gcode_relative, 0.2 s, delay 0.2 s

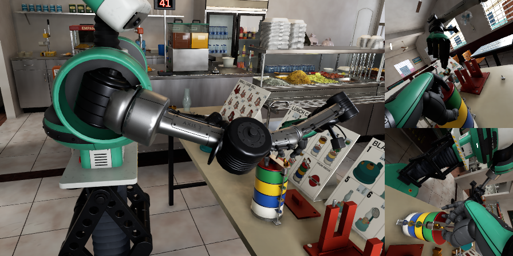R 521 -57 265, 18 44 -88, -94 34 -2, 5, tips 15 32 124, 16 61 126, 6 43 74, -10 40 66, -22 40 59. L 456 10 195, 30 -45 -84, -72 47 -51, 29, tips 15 -16 125, 15 -78 125, 6 -43 74, -10 -41 66, -22 -39 59. Base. Camera 85 -799 646, 17 92 -35, 98 -17 2

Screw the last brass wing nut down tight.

T1 G91 G1 X0.3 Y0.6 Z-12.2 A-0.4 B0.9 C-2.8 S5.6
T2 G91 G1 X0.0 Y0.0 Z0.0 A0.0 B0.0 C0.0 S13.9
